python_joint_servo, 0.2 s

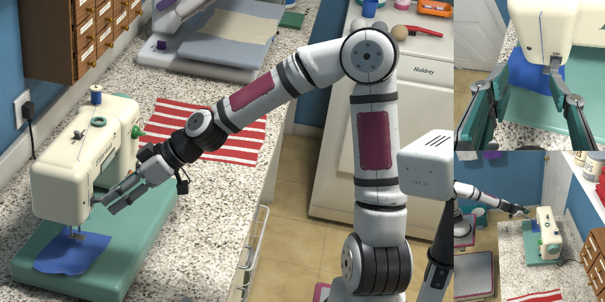R joints 70 23 64 124 42 6 -62, 797 -52 1123, 70 23 -68, 17 -97 -15, 48. Torso joints 438. Camera 387 1040 2011, 14 -83 -55, -97 -22 8
arm.servo_j([1.222, 0.393, 1.119, 2.163, 0.737, 0.100, -1.090])
arm.gripper.move(0.048)
torso.move(0.438)

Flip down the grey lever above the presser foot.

arm.servo_j([1.078, 0.414, 0.984, 2.088, 0.711, 0.116, -1.058])
